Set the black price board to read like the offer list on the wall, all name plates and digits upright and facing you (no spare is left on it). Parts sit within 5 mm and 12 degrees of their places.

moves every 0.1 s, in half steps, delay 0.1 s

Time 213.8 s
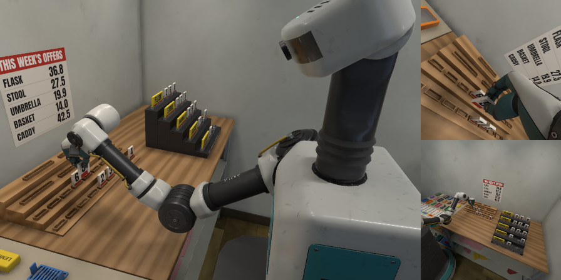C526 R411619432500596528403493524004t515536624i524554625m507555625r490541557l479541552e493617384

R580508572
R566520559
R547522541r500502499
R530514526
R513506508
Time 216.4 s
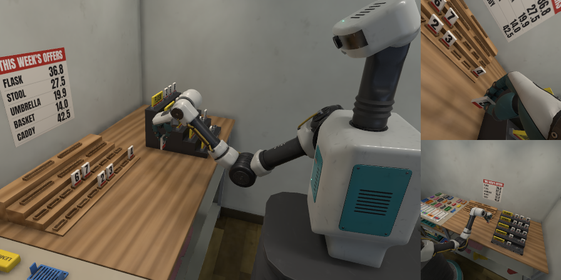C526 R464623495500596528403493523004t515536624i524554625m507555625r490543556l478541551e543625449

B497493500
hold
hold
hold
hold
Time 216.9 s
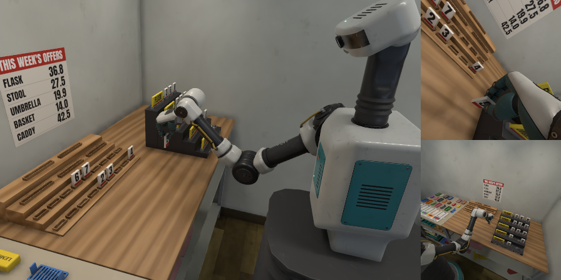C526 R466623498500596528403493523004t515536624i524554625m507555625r490543556l478541551e546625452

R509488504
R519478508502500502500
R534462516503498505500
R547450529505498507500
R560438550505498507500
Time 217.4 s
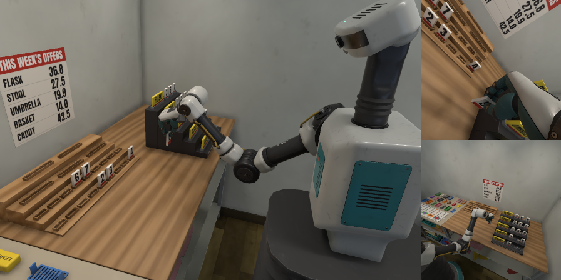C526 R469620500499596529403492523004t515536624i524554625m507555625r490543556l478541551e548625456

R565436567503498507500
R564444583502496502500
R558456592
R555468600501498496500
R554478604499498492500
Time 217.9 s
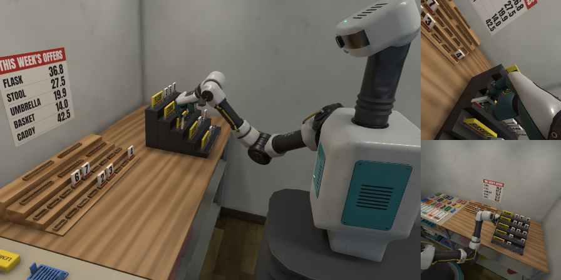C526 R483607517494595531403487520004t515536624i524554625m507555625r490543556l478541551e565617480

R556486602498498489500
R558492602496500489500
R563500597496502489500
R568508596496502487500
R573518591496502487500
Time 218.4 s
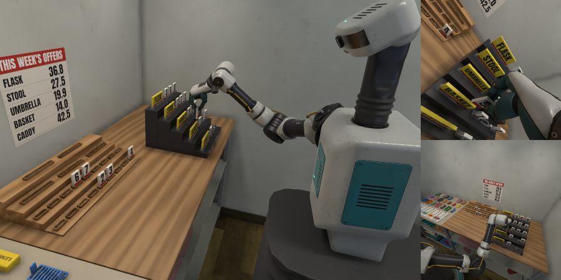C526 R497605543502596529402496520004t515536624i524554625m507555625r490543556l478541551e580601495

R571524589494504489500
R571532589496504491500
R565540587499504496500
R555552588501502504500
R543562585504502513500
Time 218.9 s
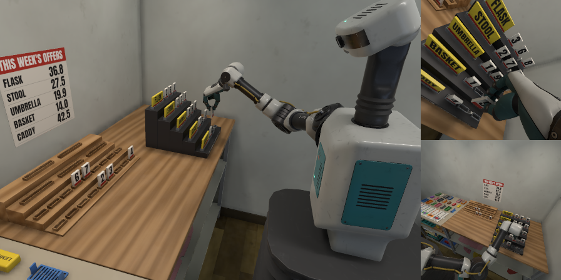C526 R514613565511596525403505523004t515536624i524554625m507555625r490543556l478541551e587593499

R530566571505502517500
R517564552507500516500
R507550528506500511500
R502534509
R502514498502500502500
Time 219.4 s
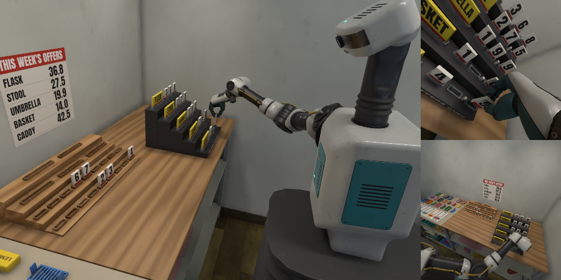C526 R520628582501596528403494523004t515536624i524554625m507555625r490543556l478541551e588594499

hold
hold
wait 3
R501494494
hold
hold
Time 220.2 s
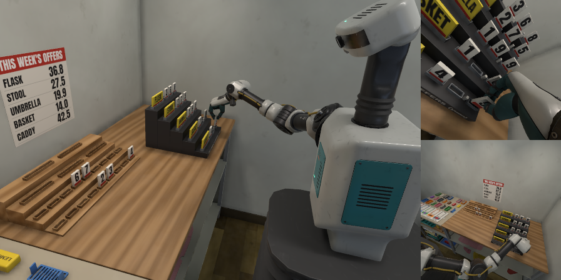C526 R520631582500596528403493523004t515536624i524554625m507555625r490543556l478541551e588594499

R503496494
hold
hold
R503500496
R500506498498502500500
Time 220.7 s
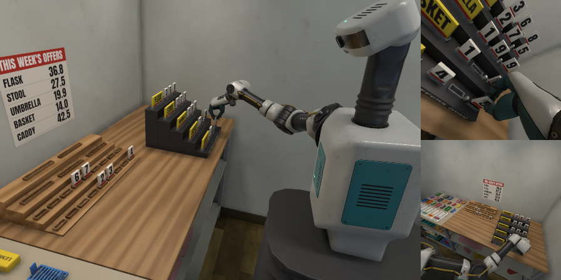C526 R520631582500596528403493523004t515536624i524554625m507555625r490543556l478541551e589594499

R500512498
R500512498
R503512496
R505508497
R505504495
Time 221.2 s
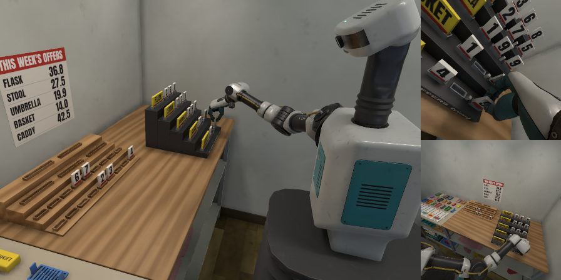C526 R520634582500596527403494524004t515536624i524554625m507555625r490543556l478541551e586596498

hold
hold
hold
R503496496t501506498i500497499m500497499
Rt501500500i500499500m500499500
Rt500498500i500502500m500502500
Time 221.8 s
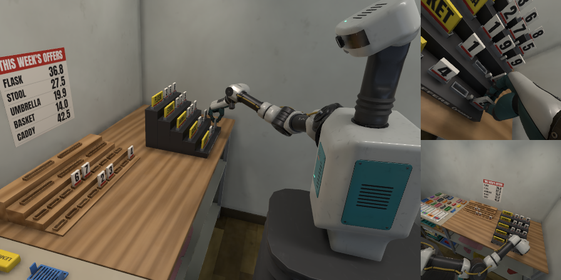C526 R520635582500596527403493524004t515536624i524554625m507555626r490543556l478541551e587596498

Rt500496500i500504500m500504500
R501484494t500494500i500510500m500509500r500499502l500499501
R501470494t500495500i500508500m500507500r500500504l500499504
R503448486498500498500t500498500r500499504l500499503
R501434474495500495500i500501500r500497504l501499505
